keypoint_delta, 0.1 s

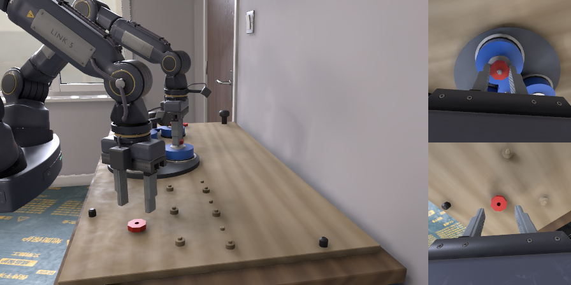R -144 284 605, 0 100 0, 89 0 -45, 53. L -107 274 1016, 0 100 0, -14 0 -99, 33. Base. Camera 358, 0 27 96, 100 0 0

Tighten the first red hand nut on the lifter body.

R500500500 L501501499495499537504500465
